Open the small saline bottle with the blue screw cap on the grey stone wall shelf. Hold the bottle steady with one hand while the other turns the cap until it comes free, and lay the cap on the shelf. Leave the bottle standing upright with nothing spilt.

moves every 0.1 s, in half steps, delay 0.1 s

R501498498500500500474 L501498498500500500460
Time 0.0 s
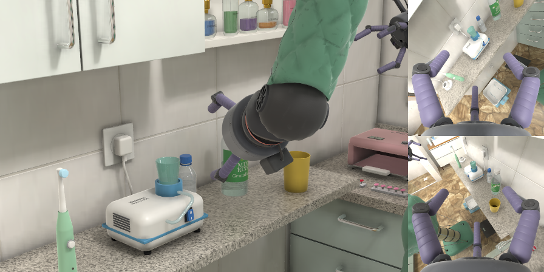C514 R594540613414536465453467582102e668461572 L506557476476541588597508523102e558452424

R488506493504502501500 L505494513494504501460
R468520485509506504500 L509486539487512505460
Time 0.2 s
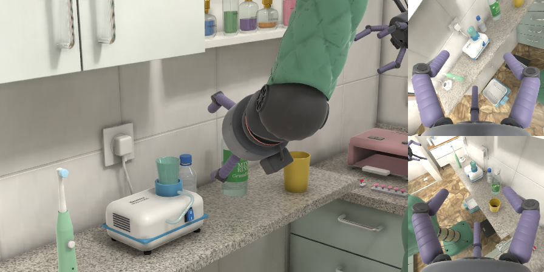C514 R594540613413536465453467582102e668461572 L506557476476541588597508523102e558452424

R440536473516512508500 L513476571479522507500
R417554465519516512500 L518468601472530511460
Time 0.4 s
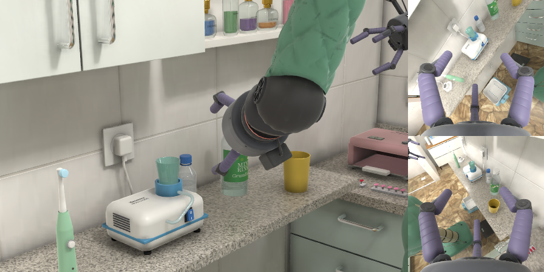C514 R591542612413536467455464582085e668461572 L507556480478544587598511519087e559451424

R401564458524518513500 L523464618468534512474
R394570452526520512500 L525464630468536512500
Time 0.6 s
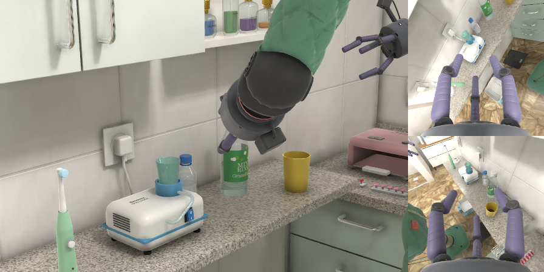C514 R584546609410534473460458581076e666461572 L508554488484550585598514510051e562449426

R391572450527520510500 L526470634468538512500
R391574450527522510500 L525480636470540511500
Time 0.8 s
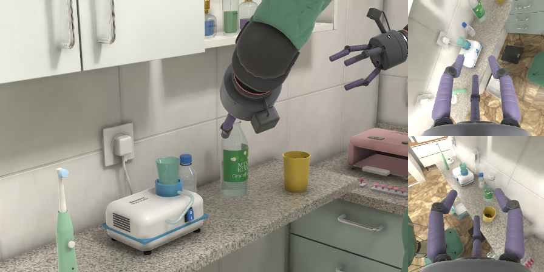C514 R575552606408533480465451580076e663463573 L510551498491558581598518498052e565447428

R391574450529522507500 L525494636470542511500
R389576451529522507500 L525510636472544511500
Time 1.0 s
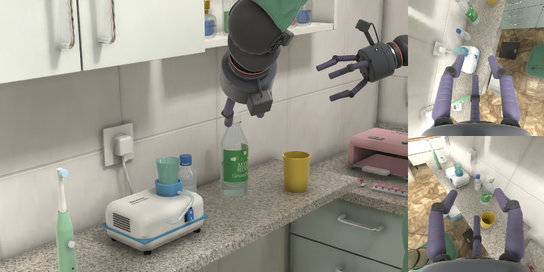C514 R566558602406531487471445578076e659466574 L512550509498565576597520486052e564447429

R389576451528522505500 L524526634473544509500
R392578452528522505500 L524538632475546508500
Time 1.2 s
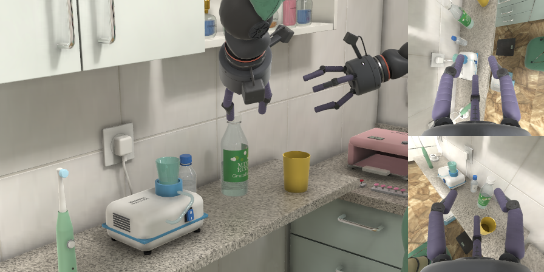C514 R557564599405530495477438575076e654469575 L514551520505571571594521472052e559447432

R394578452528522505500 L525548630477546506500
R394578454528524505500 L525554630477548506500
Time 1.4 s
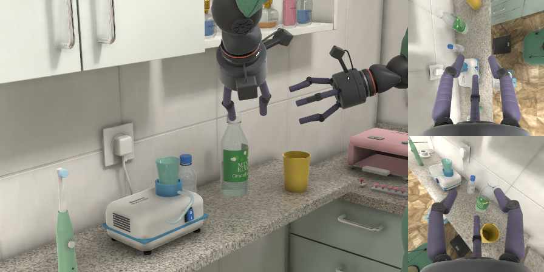C514 R548570595404528503482432571076e647474576 L516554530512576564589520459052e552449439

R394578454528524505500 L524554616478544503500
R394580456530524503500 L521546594482542502500
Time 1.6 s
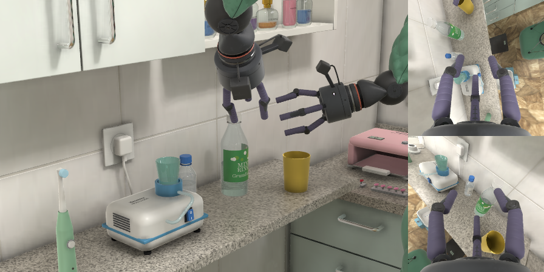C514 R539576592404526510487427567076e638480576 L518559541519580557583518447052e545452448

R396582462530524503500 L516532564494554516500
R399586465529524501500 L510516534511580538500
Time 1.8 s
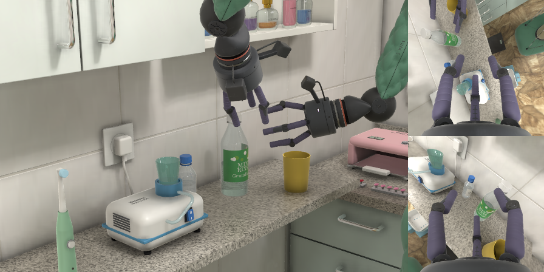C514 R530583589405524518492422562076e629487575 L519563548525583550576516437052e540455458

R404594476527522502500 L505506513528604557500
R411602489525520500500 L505500503537618567500
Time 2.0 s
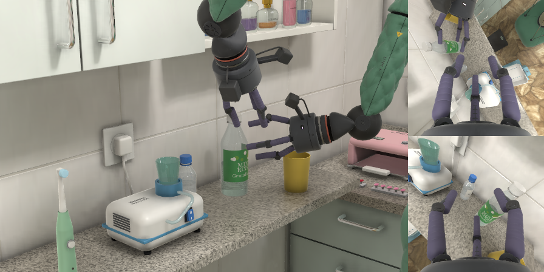C514 R522590587406522525496417556076e620495573 L520564551527584547558525422052e538457463

R429600503519516502500 L502498500540624571500
R445586511 L502498500540626571500
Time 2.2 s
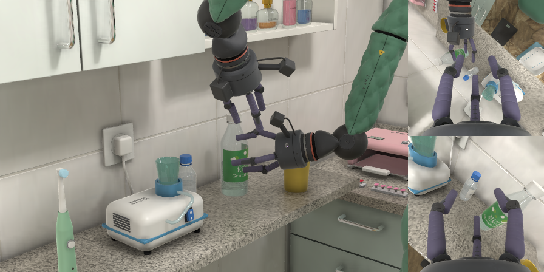C514 R515598586407520532498414551076e611504571 L520564551527584547524542412052e538458463

R468562512 L502498500533604558500
R484532510 L504496499522566538500
